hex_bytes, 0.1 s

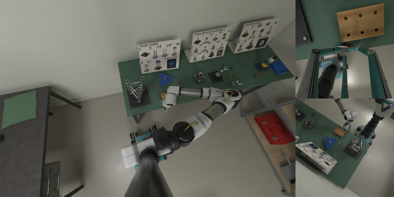R 156 1034 326, -1 99 17, 89 9 -44, 28, tips 0 -21 200, 18 10 200, -18 10 199. Base. Camera 1867, 0 93 36, 100 0 0

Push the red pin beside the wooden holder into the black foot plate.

82E81D7B7800800800D69800800800800800800800800800800800800
